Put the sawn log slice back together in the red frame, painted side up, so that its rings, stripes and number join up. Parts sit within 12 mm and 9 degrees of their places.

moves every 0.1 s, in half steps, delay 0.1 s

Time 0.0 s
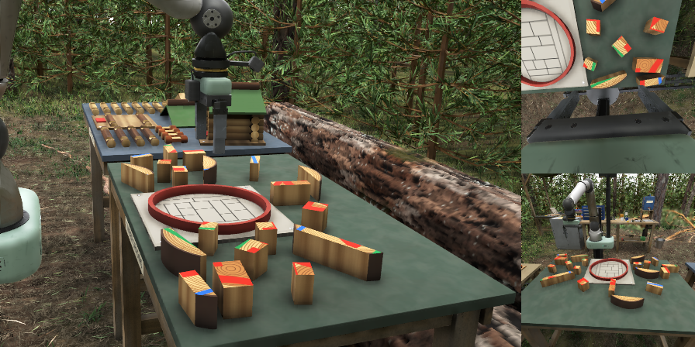C516 R477561505500600500536500407110e394467496

hold
B500504500
B500515499
B501529499
B501543499
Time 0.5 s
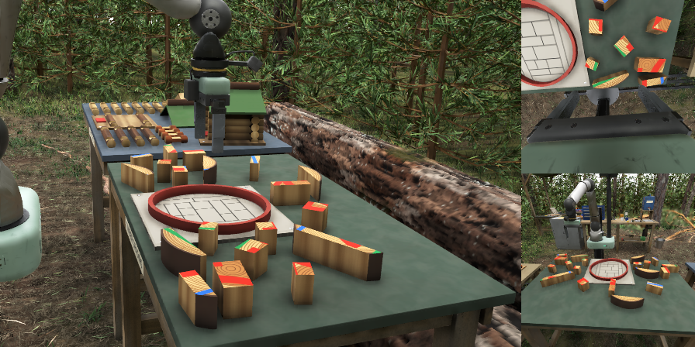C516 R475561510500600500536500407110e392467502

B500552498
B500558498
B501559498
B501557498
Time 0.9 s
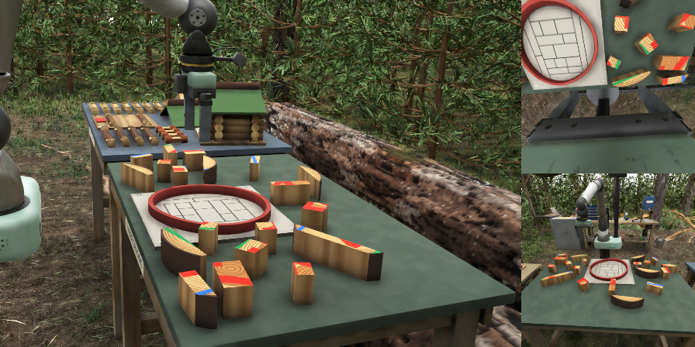C516 R466561533500600500536500407110e384467525

B500550498
B500540499
B500527499
B500513499
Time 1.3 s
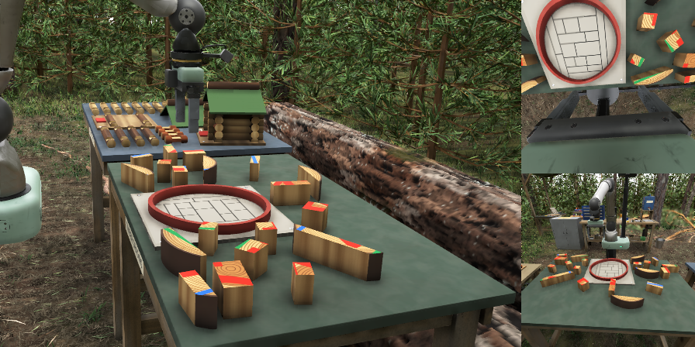C516 R460561550500600500535500406110e377467542

hold
hold
hold
hold
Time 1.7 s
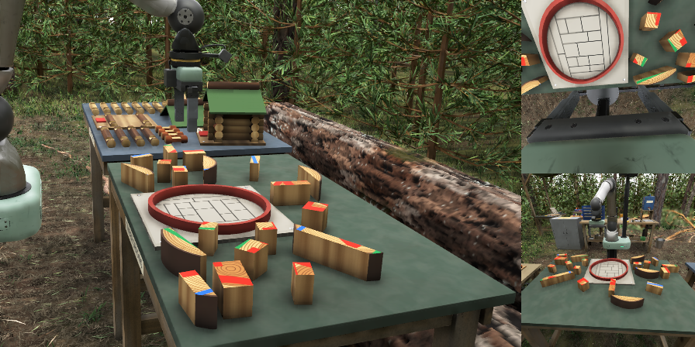C516 R460561550500600500535500406110e377467542

hold
R508500490500496500500
R519500477500490500500
R536502458500480500500
R550504441500470500460
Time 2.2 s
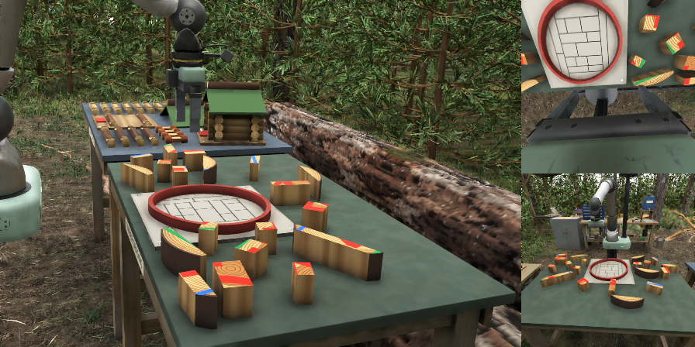C516 R463561546500600500540500408110e381467542

R558516431500466500460
R559530429500466500460
R558540431500466500478
R559544429500466500500
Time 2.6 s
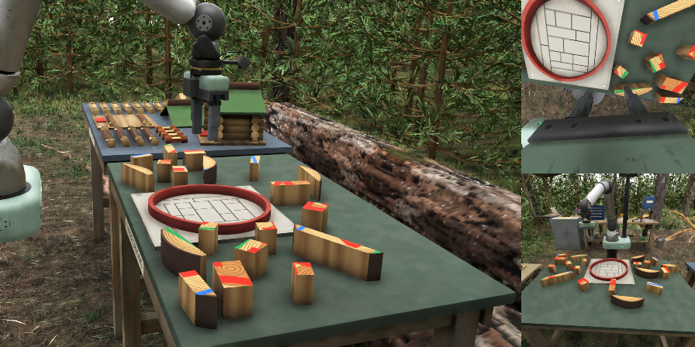C516 R475566532499600500562501422049e394473539

R559546429499464497500
R559546429499464497500
R559544429500466500500
R560546430500466500500
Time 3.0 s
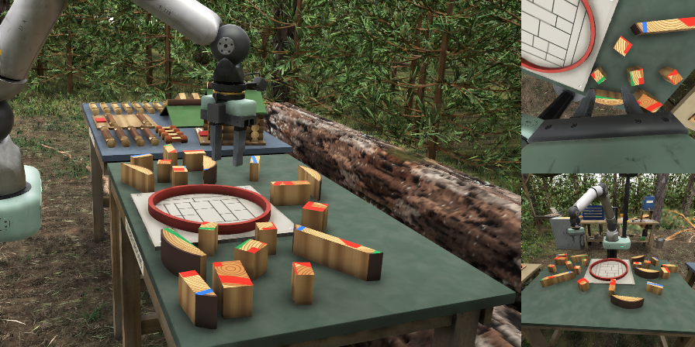C516 R488576516500600500581500441049e409482531

R559546429501466498500
R558546431501466498500
R558546431498466499500
R560546430498466499500
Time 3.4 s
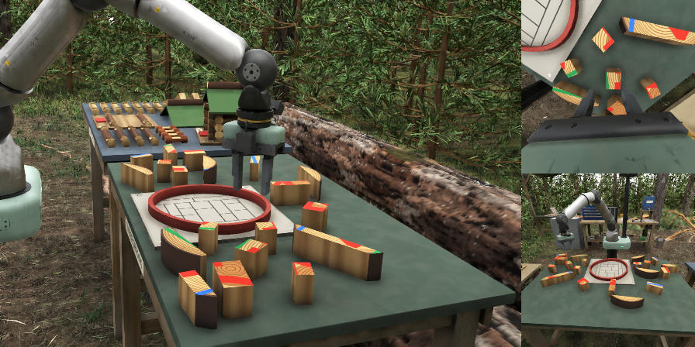C516 R501586501499600501593501464049e422495521

R560546432501466498500
R559546429501466498500
R555544432499466497500
R551542437498468499500
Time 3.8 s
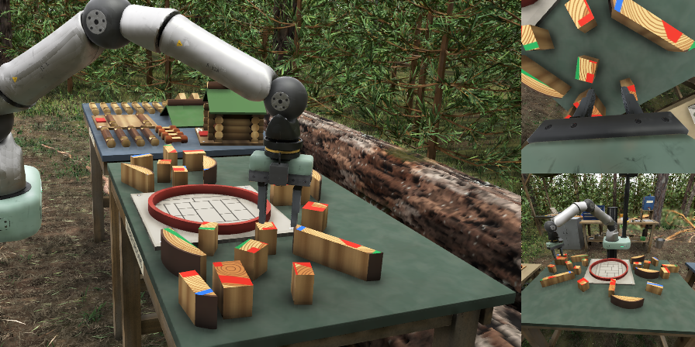C516 R514596485500600500599501490049e433514511

R540532452500476500500
R528522469501486498500
R513510486499494497500
hold
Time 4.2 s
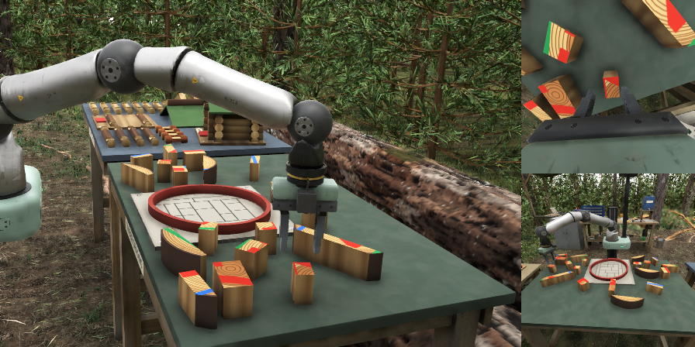C516 R522602476500600500600500505049e438528506

hold
R500498500500500500500
hold
hold
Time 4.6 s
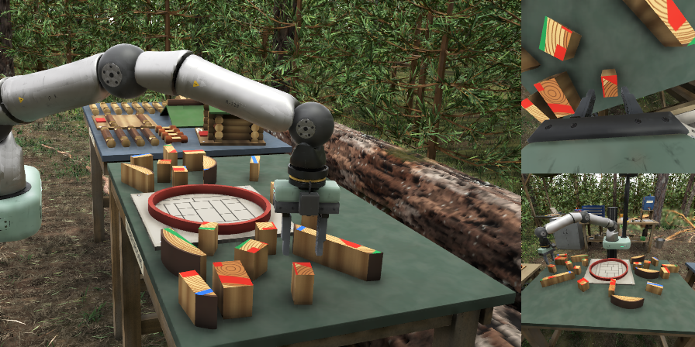C516 R522602476500600500600500506049e438528506

R503522499
R505542498
R505546498
R503536499
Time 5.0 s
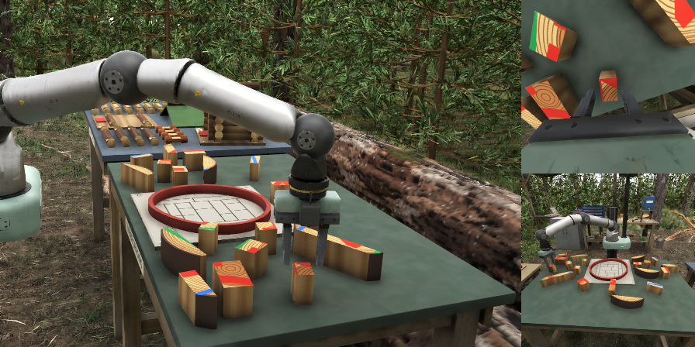C516 R523609476500600500600500506049e439532506

R500526500
R500516500
hold
R500502500
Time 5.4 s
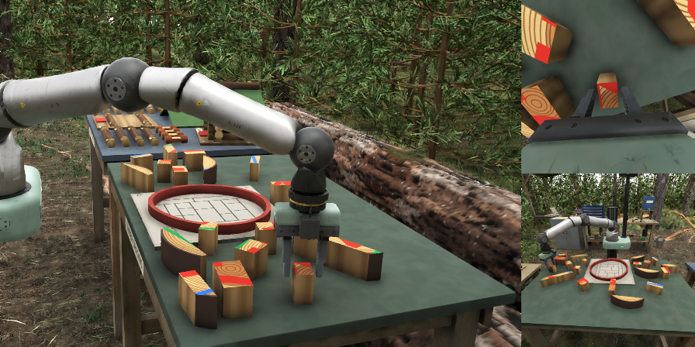C516 R523613476500600500600500506049e440534505

R500500500500500500477
hold
hold
hold
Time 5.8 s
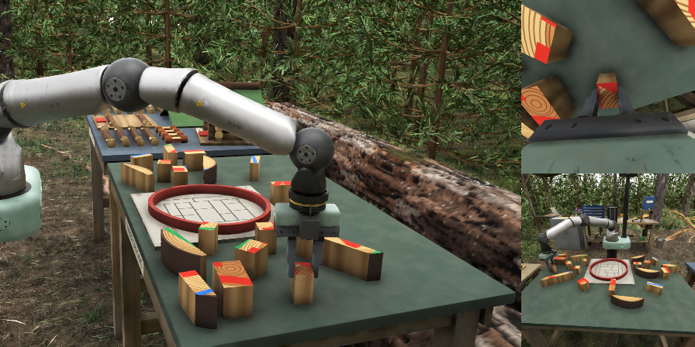C516 R523613476500600500600500506032e440534505

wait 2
R499476502500500500490
R498450506500504500500
R490428522500520500500
R483422543500538500500
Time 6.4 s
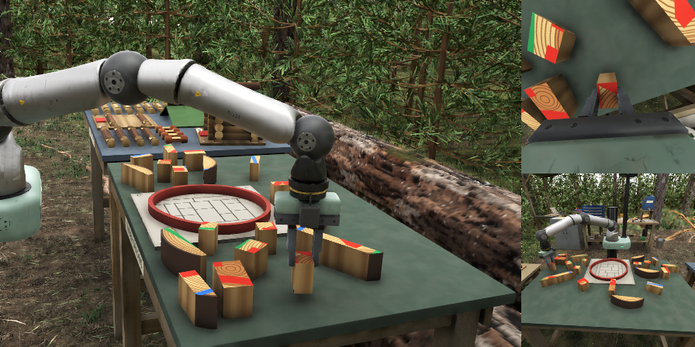C516 R522604478500600500600500499032e438527507

R476424564500554500500
R470436574500564500500
R469462578500566500500
R469484578502568501500
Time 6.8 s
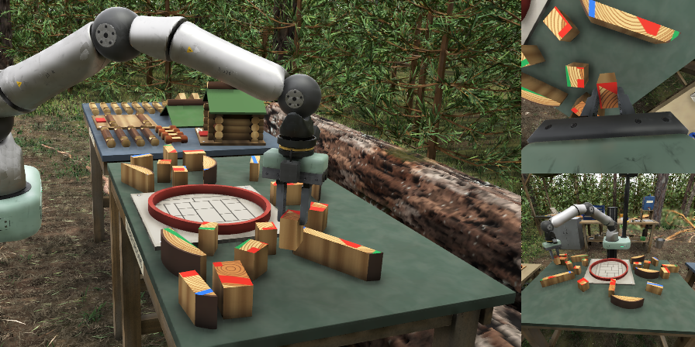C516 R516591493501600500589499455032e432508518

R469496578501568503500
R469498578499568502500
R468498580500568500500
R469498578500568500500
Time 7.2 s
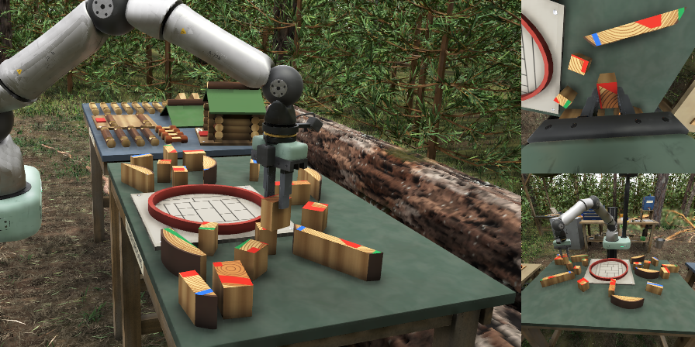C516 R509590510500600500555500417032e427498530

R469500578500568500500
R469500578500568500500
R469500578502568501500
R469500578502568501500
